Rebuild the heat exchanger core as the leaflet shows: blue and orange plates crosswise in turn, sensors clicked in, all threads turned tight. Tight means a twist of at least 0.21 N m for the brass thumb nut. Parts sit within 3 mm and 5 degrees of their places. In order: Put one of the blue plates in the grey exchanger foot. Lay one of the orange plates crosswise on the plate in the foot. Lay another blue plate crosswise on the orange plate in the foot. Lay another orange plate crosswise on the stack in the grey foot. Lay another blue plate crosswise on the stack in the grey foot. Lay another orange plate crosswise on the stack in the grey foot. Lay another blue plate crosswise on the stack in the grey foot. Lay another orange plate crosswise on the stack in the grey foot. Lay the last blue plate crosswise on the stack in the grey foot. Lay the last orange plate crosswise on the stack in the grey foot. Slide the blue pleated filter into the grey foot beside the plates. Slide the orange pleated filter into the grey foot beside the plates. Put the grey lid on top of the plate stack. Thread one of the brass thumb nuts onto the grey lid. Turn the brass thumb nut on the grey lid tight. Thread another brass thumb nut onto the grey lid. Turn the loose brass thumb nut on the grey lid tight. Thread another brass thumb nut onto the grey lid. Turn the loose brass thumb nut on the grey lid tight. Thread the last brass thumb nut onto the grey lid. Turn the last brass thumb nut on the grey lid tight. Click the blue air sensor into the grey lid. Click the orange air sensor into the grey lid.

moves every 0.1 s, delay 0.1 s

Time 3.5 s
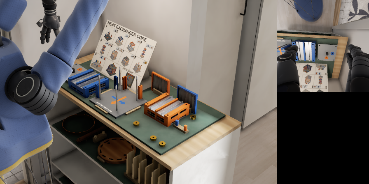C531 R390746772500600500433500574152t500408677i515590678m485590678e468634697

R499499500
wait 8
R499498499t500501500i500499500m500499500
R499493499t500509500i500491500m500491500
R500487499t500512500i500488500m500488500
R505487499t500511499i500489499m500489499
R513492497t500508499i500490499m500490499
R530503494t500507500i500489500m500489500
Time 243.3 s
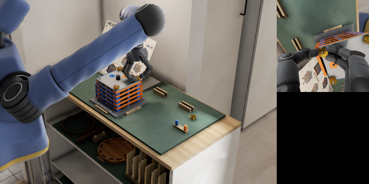C531 R501770728500600501402500480018t500477658i515517660m485518660e513651623

R498500502500551500500
R499500502500551500500e508515500
R499499502500551500500
R499500502500551500500
R499500502500551501500e507515502
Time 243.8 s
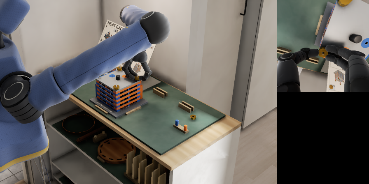C531 R501770728501600501426500567018t500477658i515516660m485518660e517659623

R499499502500551501500
R499500501500551500500
R500500501500551500500e506514500
R500500501500551500500
R499499501500551500500e503506500
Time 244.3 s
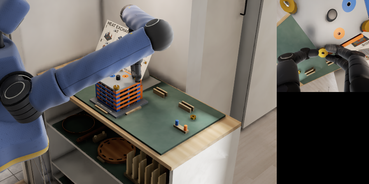C531 R501770728500600500508500600018t500477658i515517660m485518660e520665623

R500499500500548500500e498494500
R499499500500546500500e499496498
R499499500500532500500
R500500500501514500500
hold
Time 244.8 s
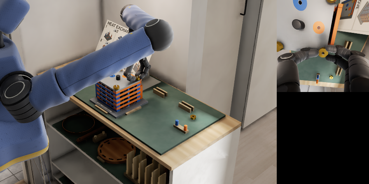C531 R501770728500600500573500569018t500477658i515516660m485518660e520664623

hold
R499499500500498500500t500505498i500495497e497494501
R499499500500494500500t500502499i500498499m500497499e495490500
R499499500500487500500t500499500i500501500m500501500
R499498499500479500500t500498500i500502500m500502500
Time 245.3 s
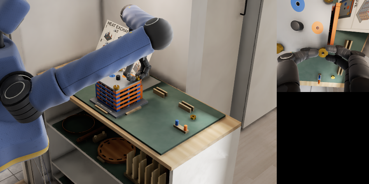C531 R501770728500600500569500572019t500476658i515517660m485518660e519661623

R500498500500466500500t500497500i500503500m500503500e496491500
R500498500500456500500t500496500i500503500m500504500
R498498501500450500500t500494500i500508499m500507500e494487501
R498498501500449500500t500497500i500509499
R499498501500449499500t500500501i500506500e493487501
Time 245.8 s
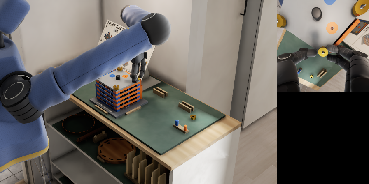C531 R501770728500600500496500600033t500470658i515526660m485526660e516655623

R499499501500449500500i500502500
R499498501500449500500t500501500i500499500e492487502
R499499500500450500500
R498498501500449500500e492487502
R499499501500449500500
